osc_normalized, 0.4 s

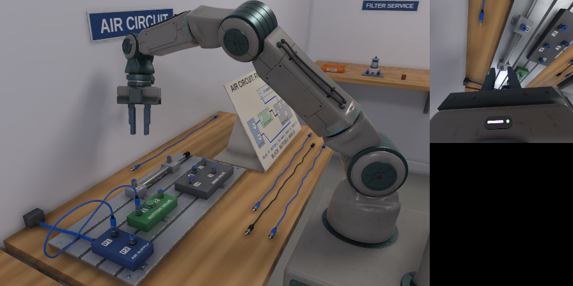R 648 64 169, -10 24 -96, -90 -44 -1, 26. Base. Camera 49 715 516, 44 -80 -41, -88 -48 0

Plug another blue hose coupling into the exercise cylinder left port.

[0.146, -0.237, -0.200, 0.267, 0.095, -0.362, 0.52, 0.000, 0.000, 0.000]
